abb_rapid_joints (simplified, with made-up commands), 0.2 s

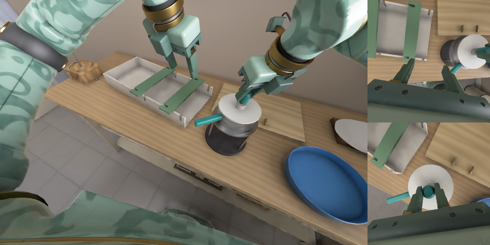R joints 100 32 -68 116 -139 122 12, 472 -85 228, 31 16 -94, 46 -89 0, 27. L joints 104 32 -63 112 -140 130 5, 475 98 280, 32 -16 -94, -44 -90 0, 64. Torso joints 282. Base. Camera 162 18 459, 59 15 -79, 24 -97 0
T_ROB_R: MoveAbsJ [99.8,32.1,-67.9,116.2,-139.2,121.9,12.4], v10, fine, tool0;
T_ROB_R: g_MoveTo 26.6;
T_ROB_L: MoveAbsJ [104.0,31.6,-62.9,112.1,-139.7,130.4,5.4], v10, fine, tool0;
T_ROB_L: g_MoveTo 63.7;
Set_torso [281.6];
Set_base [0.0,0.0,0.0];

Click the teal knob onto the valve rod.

T_ROB_R: MoveAbsJ [99.0,32.2,-68.3,116.3,-139.6,121.3,12.6], v20, fine, tool0;
T_ROB_R: g_MoveTo 16.7;
T_ROB_L: MoveAbsJ [104.0,31.6,-63.0,112.0,-139.7,130.4,5.3], v10, fine, tool0;
Set_base [0.1,0.2,0.0];
